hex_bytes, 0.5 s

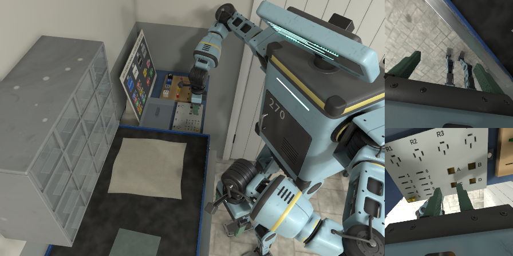R 68 1038 1098, 0 100 0, 11 0 99, 31. L 149 847 435, 0 100 0, -41 0 91, 110. Base. Camera 1098, 3 73 68, 100 -5 0

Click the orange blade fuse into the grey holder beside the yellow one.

914DCB804800800800B84800800800800800800000800800800
